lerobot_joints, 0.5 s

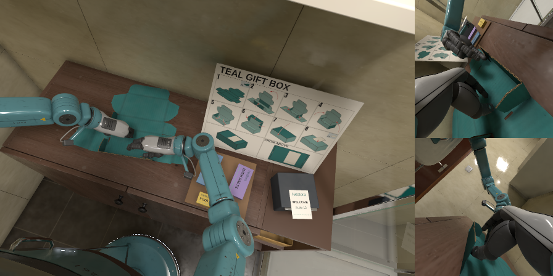R joints 46 13 -51 56 121 -67 -98, 451 39 50, -11 66 -74, -13 73 67, 28, tips 15 17 124, 15 77 125, 7 43 74. L joints 71 40 -94 91 -103 32 143, 506 122 16, 27 5 -96, -15 99 2, 7, tips 14 -29 124, 16 -60 124, 7 -43 74. Torso joints 324. Base. Camera 211 -199 797, 43 5 -90, 28 -96 8
{"right_j1.pos": 45.7, "right_j2.pos": 12.9, "right_j3.pos": -51.0, "right_j4.pos": 56.1, "right_j5.pos": 120.7, "right_j6.pos": -67.3, "right_j7.pos": -98.2, "right_grip.pos": 29, "right_thumb_x.pos": 15.1, "right_thumb_y.pos": 17.2, "right_thumb_z.pos": 124.4, "right_index_x.pos": 14.9, "right_index_y.pos": 77.1, "right_index_z.pos": 125.2, "right_middle_x.pos": 6.5, "right_middle_y.pos": 43.5, "right_middle_z.pos": 74.4, "left_j1.pos": 70.5, "left_j2.pos": 40.1, "left_j3.pos": -93.7, "left_j4.pos": 90.6, "left_j5.pos": -103.1, "left_j6.pos": 31.9, "left_j7.pos": 142.7, "left_grip.pos": 7, "left_thumb_x.pos": 13.9, "left_thumb_y.pos": -29.4, "left_thumb_z.pos": 124.0, "left_index_x.pos": 15.8, "left_index_y.pos": -59.9, "left_index_z.pos": 123.9, "left_middle_x.pos": 6.6, "left_middle_y.pos": -43.2, "left_middle_z.pos": 73.7, "t1.pos": 323.7, "forward.pos": 0.0, "left.pos": 0.0, "turn_left.pos": 0.0}

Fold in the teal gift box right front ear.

{"right_j1.pos": 45.9, "right_j2.pos": 12.7, "right_j3.pos": -51.0, "right_j4.pos": 55.5, "right_j5.pos": 120.8, "right_j6.pos": -67.5, "right_j7.pos": -98.3, "right_grip.pos": 30, "right_thumb_x.pos": 16.1, "right_thumb_y.pos": 16.6, "right_thumb_z.pos": 124.3, "right_index_x.pos": 15.1, "right_index_y.pos": 77.6, "right_index_z.pos": 125.2, "right_middle_x.pos": 6.5, "right_middle_y.pos": 43.5, "right_middle_z.pos": 74.0, "left_j1.pos": 70.0, "left_j2.pos": 39.5, "left_j3.pos": -94.1, "left_j4.pos": 89.2, "left_j5.pos": -102.7, "left_j6.pos": 31.9, "left_j7.pos": 141.8, "left_grip.pos": 27, "left_thumb_x.pos": 16.4, "left_thumb_y.pos": -22.9, "left_thumb_z.pos": 125.4, "left_index_x.pos": 13.8, "left_index_y.pos": -83.8, "left_index_z.pos": 126.6, "left_middle_x.pos": 6.5, "left_middle_y.pos": -43.3, "left_middle_z.pos": 74.5, "t1.pos": 323.2, "forward.pos": 0.0, "left.pos": -0.1, "turn_left.pos": 0.0}
